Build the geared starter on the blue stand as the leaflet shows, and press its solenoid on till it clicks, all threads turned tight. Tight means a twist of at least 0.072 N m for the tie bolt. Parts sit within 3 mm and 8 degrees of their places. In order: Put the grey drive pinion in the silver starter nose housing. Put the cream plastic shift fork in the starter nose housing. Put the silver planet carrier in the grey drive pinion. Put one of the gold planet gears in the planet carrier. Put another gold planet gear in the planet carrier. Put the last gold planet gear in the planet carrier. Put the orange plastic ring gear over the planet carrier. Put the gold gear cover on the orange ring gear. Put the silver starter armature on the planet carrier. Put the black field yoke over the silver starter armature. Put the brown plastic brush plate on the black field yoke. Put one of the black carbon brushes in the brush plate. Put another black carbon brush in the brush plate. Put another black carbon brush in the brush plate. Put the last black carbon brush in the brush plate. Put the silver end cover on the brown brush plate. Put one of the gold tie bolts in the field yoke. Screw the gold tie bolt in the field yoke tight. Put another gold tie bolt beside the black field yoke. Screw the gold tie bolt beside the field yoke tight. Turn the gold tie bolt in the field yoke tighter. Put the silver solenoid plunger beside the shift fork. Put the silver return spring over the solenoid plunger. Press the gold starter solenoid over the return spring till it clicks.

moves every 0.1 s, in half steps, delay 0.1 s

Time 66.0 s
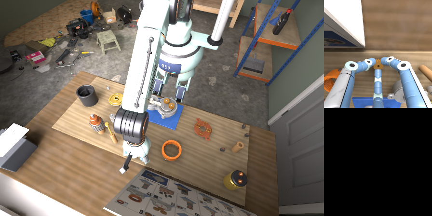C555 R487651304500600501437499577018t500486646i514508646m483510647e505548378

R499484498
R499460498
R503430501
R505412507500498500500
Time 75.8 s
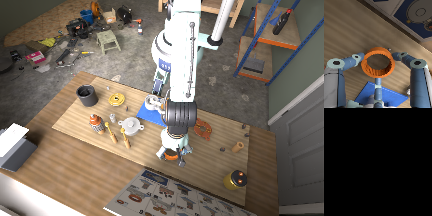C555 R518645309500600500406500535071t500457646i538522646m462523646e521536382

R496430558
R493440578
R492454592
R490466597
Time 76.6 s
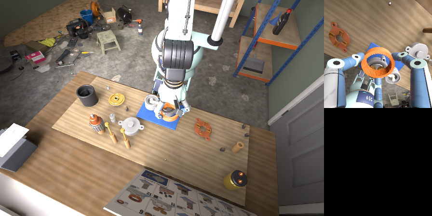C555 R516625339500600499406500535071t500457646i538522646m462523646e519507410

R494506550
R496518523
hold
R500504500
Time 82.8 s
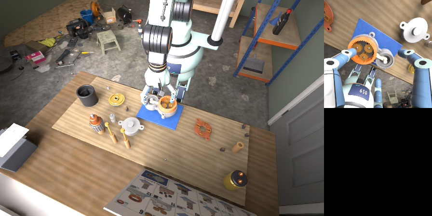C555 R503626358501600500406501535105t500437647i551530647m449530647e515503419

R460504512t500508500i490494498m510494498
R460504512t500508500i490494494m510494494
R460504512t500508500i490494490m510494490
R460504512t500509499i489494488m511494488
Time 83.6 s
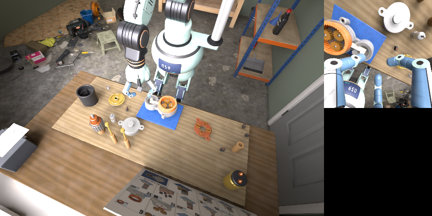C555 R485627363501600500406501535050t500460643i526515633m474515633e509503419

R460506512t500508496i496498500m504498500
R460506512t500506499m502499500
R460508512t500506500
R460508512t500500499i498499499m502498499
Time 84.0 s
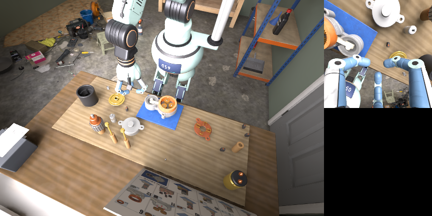C555 R475629366501600500406501535031t500473633i519511633m481511633e506504419

R460510512t500502497i493496496m507496496
R460512512501500502500t500502499i498499499m502499499
R461514511t500506498i495497497m505497497
R463516511t500502501i504502502m496502502
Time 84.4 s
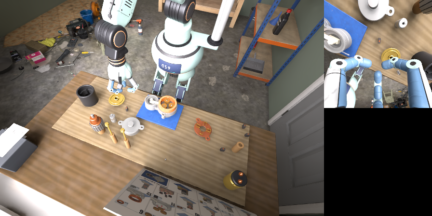C555 R466631369501600500406501535022t500476631i514508630m485508631e501506418

R464520513
R466524512t500499502
R470528510
R473532507
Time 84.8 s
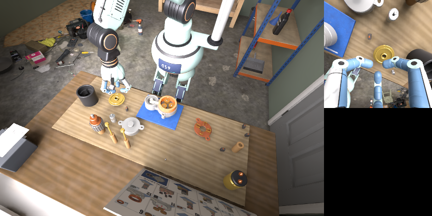C555 R459634371501600500406500535024t500479632i517510632m483510632e497509416

R479536506
R486536503
R493534503
R496524502
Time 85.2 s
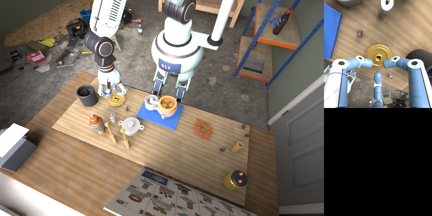C555 R454642373501600500406500535026t500478633i518510632m482510632e492513413

hold
hold
hold
hold
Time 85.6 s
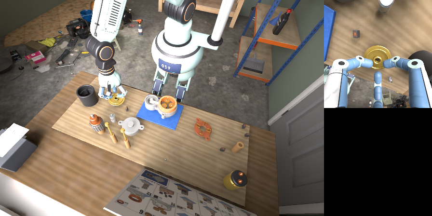C555 R453646373500600500406500535026t500478633i518510632m482510632e490515412

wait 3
R501512497
R503522497
R501528497
R500528500
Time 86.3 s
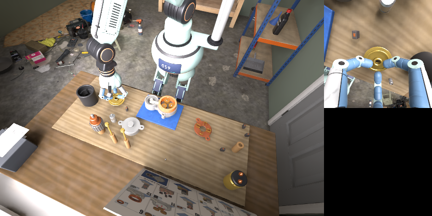C555 R453648372500600500406500535026t500478633i518510632m482510632e489516411

R500522500
R500514500
R500506500
hold
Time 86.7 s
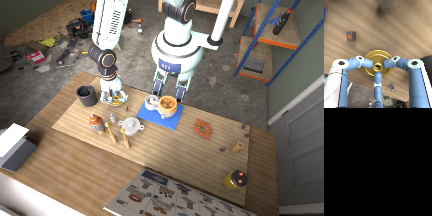C555 R453653372500600500406500535026t500479633i518510632m482510632e488519408

hold
Rt500505500i496498500m504498500
hold
Rt500505500m504498500
Rt500499500i496498500m499501500
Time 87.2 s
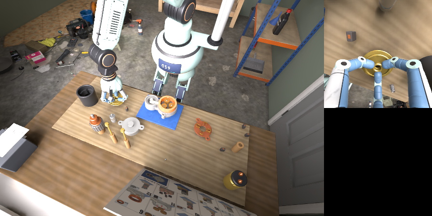C555 R453653372500600500406500535020t500483633i515509632m484509633e488519408

Rt500500499i498499499m502499499
Rt500504497i494496496m507495495
Rt500509495i490494492m513492492
Rm512493492
Ri490494493
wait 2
R502482499
R507460497
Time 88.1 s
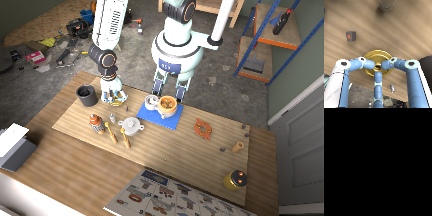C555 R453653372500600500406500535018t500483632i514508632m485509632e488519408

R525438492
R546426486t500508495i489493492m512492491
R569430478t500509495m513492491
R586444473
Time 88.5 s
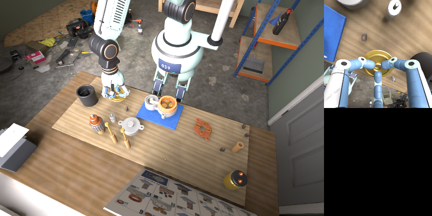C555 R459641371500600500406500535017t500483632i514508632m485509632e495512413

R596458470
R600468470
R604474468
R604478468
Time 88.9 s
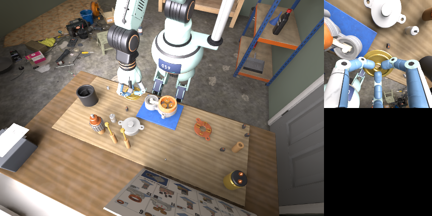C555 R479631365499600500406499535017t500483632i514508632m485509632e507505417

R604478468
R602480469
R598484471
R586492473
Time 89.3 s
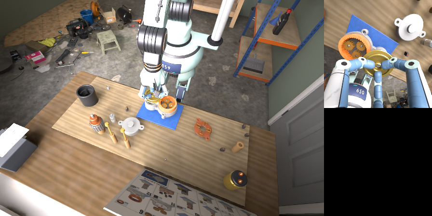C555 R498627359499600500406499535017t500483632i514508632m485509633e515503418

R556506484
R527518491
R507514497
R502504499499500498500
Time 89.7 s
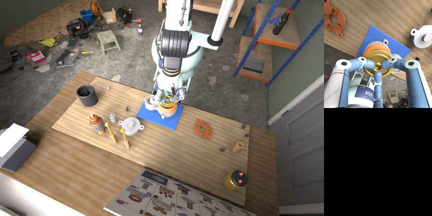C555 R514627354499600500406499535017t500483632i514508632m485509633e519504416

hold
hold
hold
hold
hold
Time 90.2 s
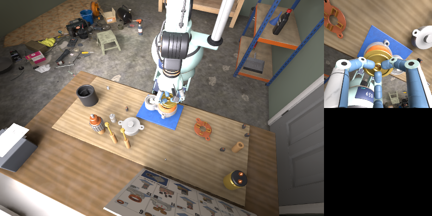C555 R514628354500600500406500535017t500483632i514508632m485509633e519504415

R498508501498500496500
R496516502496500495500
R498512501
hold
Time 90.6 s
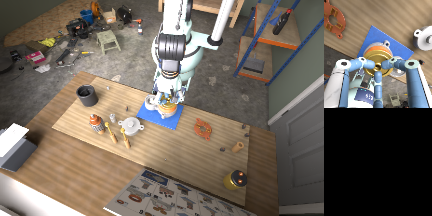C555 R514630354502600499406502535017t500483632i514508632m485509633e518504415

hold
hold
R498502501
R498506501
R500508500
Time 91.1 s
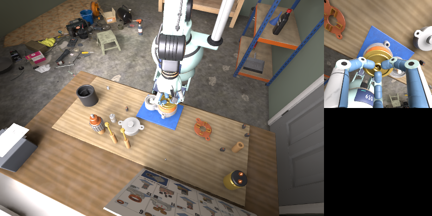C555 R514630354502600498406503535017t500483632i514508632m485509633e518505414

R500508500
R500506500
hold
hold
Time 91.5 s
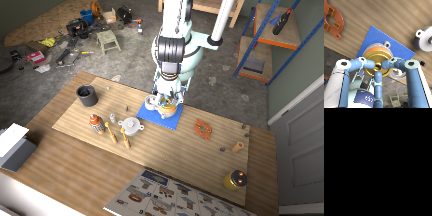C555 R514632354502600498406503535017t500483632i514508632m485509633e518505413

R500502500t500507496i491495494m510494493
Rt500502499i497498498m504498498
Rt500499500i501500500m499500500
Rt500497500i503502500m497502500
Rt500496500
hold
Rm498501501
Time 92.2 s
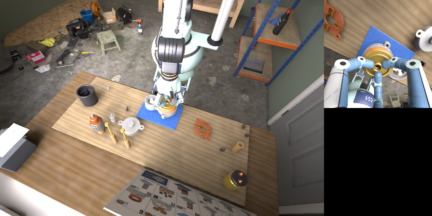C555 R514632354502600498406503535021t500481632i515509632m484510632e518505413

Rm498501501
R501498502m497501501
R500484500m497502501
R500470500
R500468500i501500500m500500501
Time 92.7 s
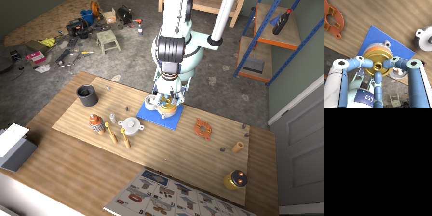C555 R514631354502600498406503535025t500479632i516510632m481511632e518505414

R500472500m501499500
R500484500
hold
Ri501501501
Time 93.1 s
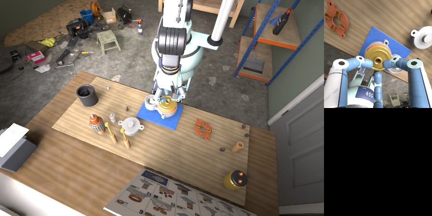C555 R514625354502600498406503535026t500479632i517510632m481511633e519503418

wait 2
Rt500498503i502501502m498501502
Rt500485511i513507511m487508511
Rt500466516i532518516m468519516
Rt500451512i545526512m455526512
Rt500459504i540523503m461523503
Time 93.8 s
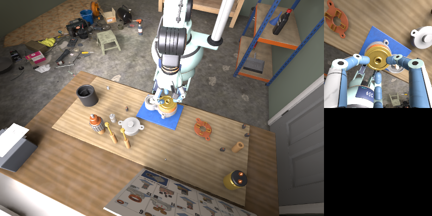C555 R514625354502600498406503535043t500470640i525515640m474515640e519503418

Rt500472497
Rt500487497
hold
hold
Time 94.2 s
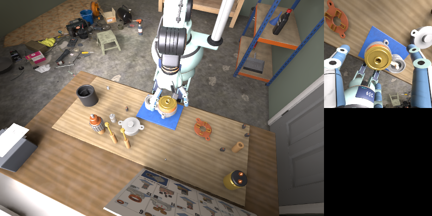C555 R514625354502600498406503535142t500420647i570540647m430541647e519503418

R487490495t500513501i490495500m509494500
R472482490t500515500
R462482487i491495499m509495499
R456484483t500506499i492495499m508495499
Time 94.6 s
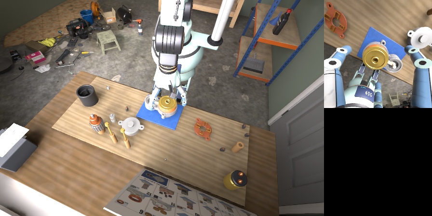C555 R511623353502600498406503535128t500429647i562536648m437536648e518503418

R452488483t500504500i491495499m509495499
R450490484t500505500i491494500m510494500
R450492484t500505500i490494500m510494500
R452494483501500502500t500507500i489494500m511494500
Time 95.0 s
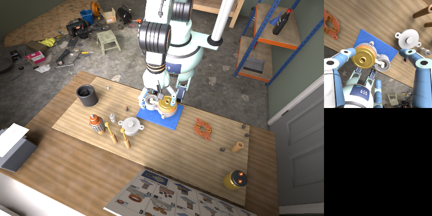C555 R501620350503600498406503535107t500436647i552531646m447530646e515504417

R452494483t500508500i490494500m510494500
R450492484t500508500i490494500m510494500
R451494486t500508500i490494500m510494500
R452494483t500508500i490494500m510494500
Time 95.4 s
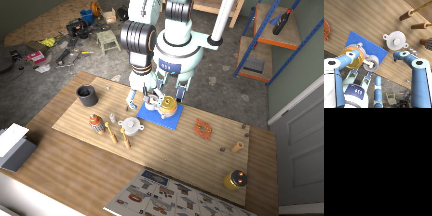C555 R492619347502600499406502535086t500444647i542524647m458524647e511506414

R452494483t500509500i490494500m510494500
R450496484501500502500t500512500i490494500m511494500
R450496484t500512500i496497500m505498500
R452496483t500512500i495497500m505498500
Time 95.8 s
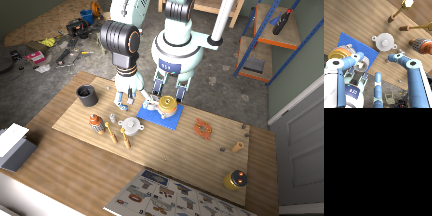C555 R480617343502600499406502535057t500457647i529517647m471516647e507509411

R452494483t500512500m503498500
R450496484t500503499i493496498m506496498
R450496484501500502500t500504500i498499500m501499500
R452496483t500505499i494497498m506496498
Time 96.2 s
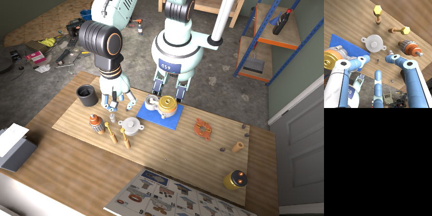C555 R470616339502600499406502535041t500470647i524514647m476514647e502513408

R452496483t500512497i488493495m512493495
R450496484t500501500i499499500m502499500
R450498484i505503502m495503502
R450500484
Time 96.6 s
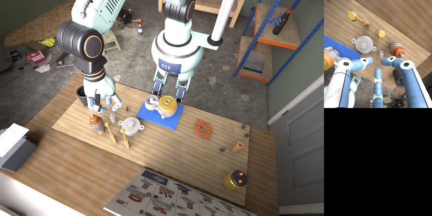C555 R458615335501600500406501535022t500478645i515508643m485509643e497518404

R452502483
R453504485501500502500
R461508488
R472512490
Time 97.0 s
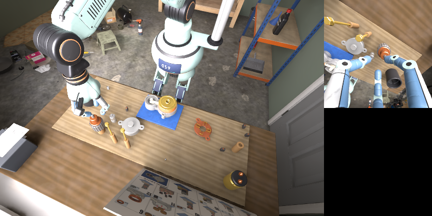C555 R448616332501600500406501535036t500473646i523513646m478513646e491524401

R485508495
hold
hold
hold
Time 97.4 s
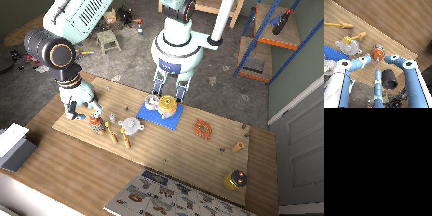C555 R444617331501600500406501535037t500473646i523513646m477513646e489527399

hold
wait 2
R502512499
R502526499
R502534499
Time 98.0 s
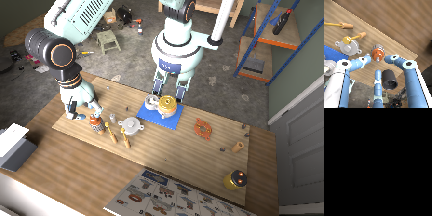C555 R444618331500600500406500535037t500473646i523513646m477513646e489527399

R500534500
R500530500
R500524500
R500514500
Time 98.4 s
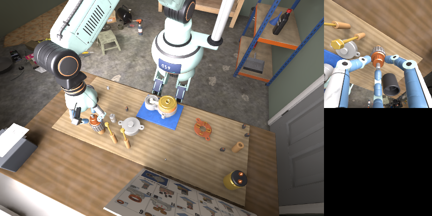C555 R444625330500600500406500535037t500473646i523513646m477513646e488530397

R500504500
hold
hold
Rt500504500i496498500m504498500
hold
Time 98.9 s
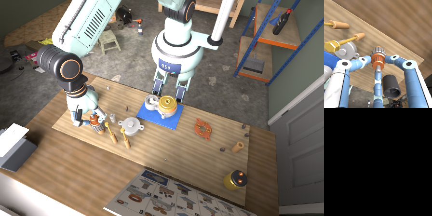C555 R444627330500600500406500535037t500473646i523513646m477513646e488530397

Rt500504500i496498500m504498500
Rt500504500i496498500m504498500
Rt500504500i496498500m504498500
Rt500504500i496497500m504497500
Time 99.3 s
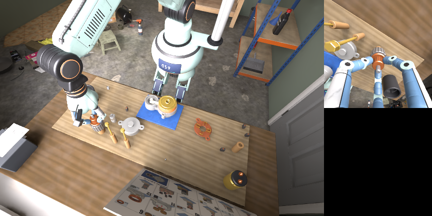C555 R444627330500600500406500535026t500479646i518511647m482511647e488530397

Rt500502500i501500500m499500500
Rt500508497i488493494m512493494
Rt500518491i476487485m524487485
Rt500524486i469482477m531482477
hold
Ri470483479
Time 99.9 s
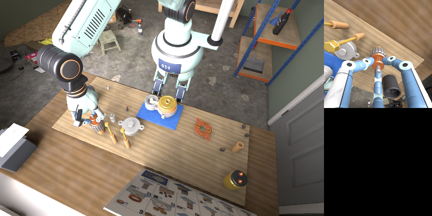C555 R444627330500600500406500535021t500482646i516510646m484510646e488530397

Rm529483479
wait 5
R500496500
hold
hold
R500480500
R500460500
R500444500
R506434504
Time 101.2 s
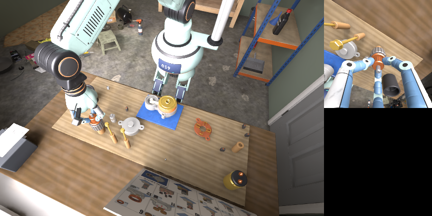C555 R444625330500600500406500535021t500482646i516510646m484509646e488529398

R526436511
R553448519
R580458526
R593462531
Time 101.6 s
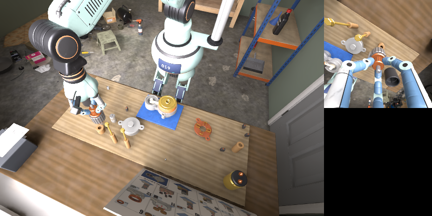C555 R448613332500600500406500535021t500482646i516510646m484509646e493521402

R598464533
R598468533
R598470533
R599470535
